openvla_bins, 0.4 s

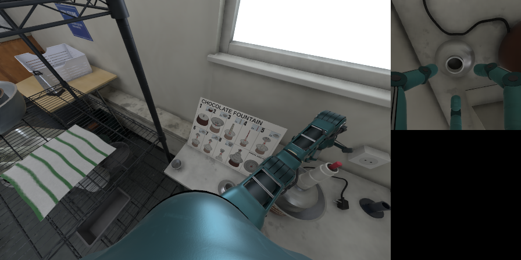R 521 104 633, 0 63 77, -97 20 -16, 66, tips 0 -41 152, 36 21 152, -36 21 153. Base. Head 0 51. Camera 688, 0 -63 -78

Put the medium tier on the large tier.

129 130 132 128 127 125 114 128 128 128 128 128 128 128 128 128 128 128 128 128 128
